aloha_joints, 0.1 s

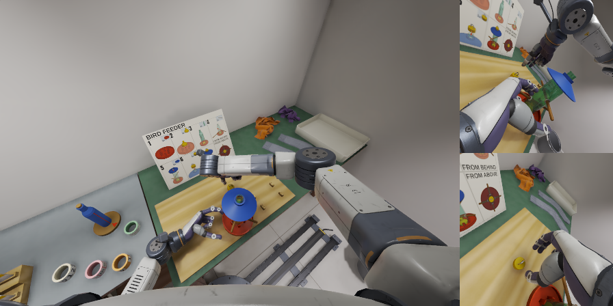R joints 69 5 -99 80 -137 101 -49, 539 -7 116, 0 0 -100, 63 -78 0, 49, tips 15 15 124, 23 79 125, 6 78 125, -10 40 66, -21 39 59. L joints -25 13 -9 103 105 -46 -18, 336 37 112, -8 -99 -10, -100 8 1, 78, tips 16 0 125, 24 -93 125, 7 -93 125, -10 -40 66, -22 -39 59. Torso joints 801. Base. Head -1 47. Camera 130 -1 732, 68 -1 -73, -1 -100 0
[-0.437, 0.232, -0.158, 1.802, 1.833, -0.800, -0.306, 0.82, 0.016, 0.000, 0.125, 0.024, -0.093, 0.125, 0.007, -0.093, 0.125, -0.010, -0.040, 0.066, -0.022, -0.039, 0.059, 1.200, 0.087, -1.736, 1.398, -2.397, 1.755, -0.851, 0.51, 0.015, 0.015, 0.124, 0.023, 0.079, 0.125, 0.006, 0.078, 0.125, -0.010, 0.040, 0.066, -0.021, 0.039, 0.059, 0.801, 0.000, 0.000, 0.000, -0.011, 0.819]

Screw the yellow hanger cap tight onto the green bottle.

[-0.437, 0.232, -0.158, 1.803, 1.833, -0.800, -0.306, 0.82, 0.016, 0.000, 0.125, 0.024, -0.092, 0.125, 0.007, -0.093, 0.125, -0.010, -0.040, 0.066, -0.021, -0.039, 0.059, 1.160, 0.047, -1.725, 1.285, -2.388, 1.760, -0.791, 0.51, 0.015, 0.015, 0.124, 0.023, 0.079, 0.125, 0.006, 0.078, 0.125, -0.010, 0.040, 0.066, -0.021, 0.039, 0.059, 0.801, 0.000, 0.000, 0.000, -0.009, 0.820]
